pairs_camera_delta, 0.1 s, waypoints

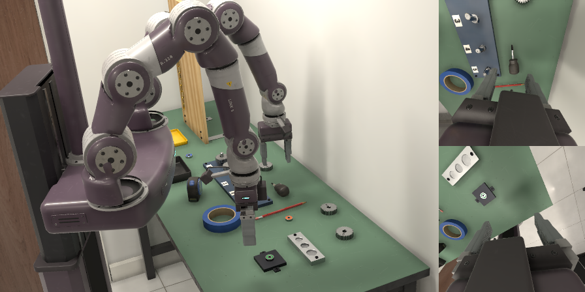R 69 189 1358, 9 90 43, -3 43 -90, 94. L 174 40 1790, 8 90 43, 99 -13 7, 62. Base. Camera 933, -10 -90 -43

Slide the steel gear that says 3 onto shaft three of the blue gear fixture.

R: position x=+0 y=+0 z=+1 rotation rx=+0.1 ry=+0.0 rz=+0.0 | L: position x=+62 y=+22 z=-57 rotation rx=-1.6 ry=-12.7 rz=-6.8 | base forward=+0 left=+0 turn_left=+0.0
